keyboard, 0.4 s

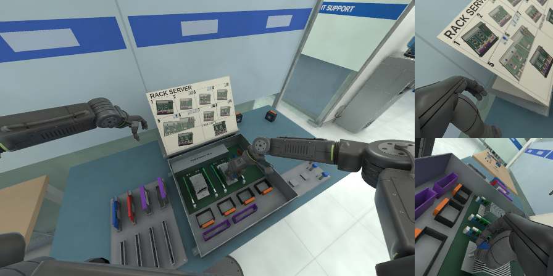R 120 568 304, 0 100 0, -98 0 -20, 7, tips 13 30 103, 19 46 104, -1 53 105, -8 28 56, -18 34 44. L -290 421 438, 0 100 0, -8 1 -100, 58, tips 13 -4 105, 20 -75 105, 6 -74 105, -8 -34 56, -18 -33 50. Base. Camera 638, 0 72 69, 100 0 0

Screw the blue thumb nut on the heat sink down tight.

R> d2 r15 s3 x7 L> f1 w1
